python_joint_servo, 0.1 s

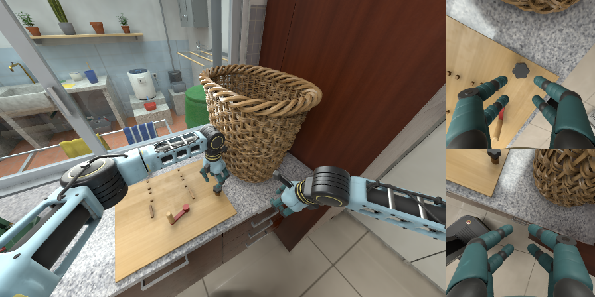R joints 66 75 -76 139 61 -71 106, 415 -206 162, 39 14 -91, 72 -66 21, 22, tips 18 -19 131, 19 19 131, -19 19 131, -19 -19 131. L joints 79 13 -85 70 79 -87 113, 533 24 129, 1 -1 -100, -56 -83 1, 40, tips 19 28 131, 19 -28 131, -19 -28 131, -19 28 131. Torso joints 843. Base. Camera 140 -4 632, 76 -1 -65, -2 -100 0
right.servo_j([1.155, 1.308, -1.333, 2.419, 1.065, -1.234, 1.857])
right.gripper.move(0.022)
right.move_thumb(0.018, -0.019, 0.131)
right.move_index(0.019, 0.019, 0.131)
right.move_middle(-0.019, 0.019, 0.131)
right.move_ring(-0.019, -0.019, 0.131)
left.servo_j([1.384, 0.224, -1.489, 1.229, 1.382, -1.527, 1.975])
left.gripper.move(0.040)
left.move_thumb(0.019, 0.028, 0.131)
left.move_index(0.019, -0.028, 0.131)
left.move_middle(-0.019, -0.028, 0.131)
left.move_ring(-0.019, 0.028, 0.131)
torso.move(0.843)
base.move(0.000, 0.000, 0.000)

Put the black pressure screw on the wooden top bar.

right.servo_j([1.155, 1.307, -1.333, 2.419, 1.065, -1.234, 1.857])
right.move_thumb(0.018, -0.020, 0.131)
right.move_index(0.019, 0.019, 0.130)
right.move_ring(-0.019, -0.020, 0.131)
left.servo_j([1.384, 0.140, -1.484, 1.097, 1.388, -1.531, 1.953])
